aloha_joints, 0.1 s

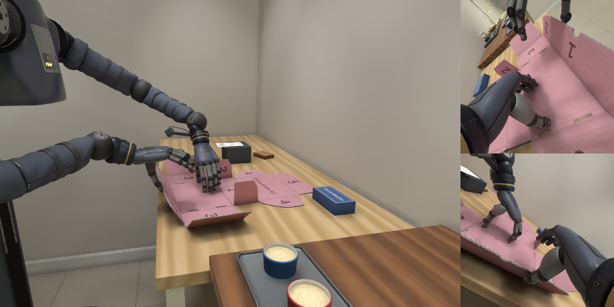R joints -4 31 -49 122 -42 -55 67, 432 -95 87, 53 6 -85, 84 10 53, 83, tips 14 -4 124, 21 94 126, 4 94 125, -12 95 122, -28 96 106. L joints 57 26 -86 74 91 -42 -46, 522 23 17, 1 -1 -100, -14 99 -1, 79, tips 15 0 125, 21 -94 125, 3 -94 125, -12 -95 122, -28 -96 107. Torso joints 816. Base. Camera 410 -903 357, 21 95 -25, 98 -22 0
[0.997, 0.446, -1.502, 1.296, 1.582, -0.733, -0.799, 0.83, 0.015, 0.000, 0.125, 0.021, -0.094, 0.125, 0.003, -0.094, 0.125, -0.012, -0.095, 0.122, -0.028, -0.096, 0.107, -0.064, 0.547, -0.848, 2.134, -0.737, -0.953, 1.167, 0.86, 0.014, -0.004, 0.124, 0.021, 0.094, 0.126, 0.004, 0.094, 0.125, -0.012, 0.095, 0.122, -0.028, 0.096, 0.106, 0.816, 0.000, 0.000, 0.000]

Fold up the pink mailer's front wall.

[0.980, 0.434, -1.499, 1.263, 1.602, -0.735, -0.841, 0.84, 0.014, -0.002, 0.125, 0.021, -0.095, 0.125, 0.003, -0.101, 0.126, -0.012, -0.095, 0.122, -0.028, -0.096, 0.106, 0.090, 0.518, -0.846, 2.079, -0.489, -1.024, 1.047, 0.70, 0.016, 0.005, 0.126, 0.021, 0.094, 0.126, 0.004, 0.094, 0.125, -0.012, 0.095, 0.122, -0.028, 0.096, 0.106, 0.816, 0.000, 0.000, 0.000]
